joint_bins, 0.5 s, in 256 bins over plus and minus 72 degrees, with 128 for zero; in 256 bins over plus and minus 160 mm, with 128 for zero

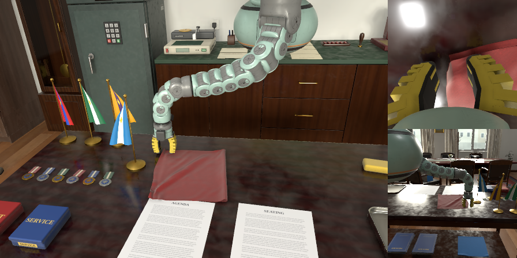R joints 36 17 23 7 28 -29 -81, 377 -410 19, 0 -1 -100, -8 100 -1, 34. Torso joints 637. Camera 1371 -83 631, -87 -18 -45, -18 98 -5

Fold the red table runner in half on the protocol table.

128 128 128 128 128 128 128 1 128
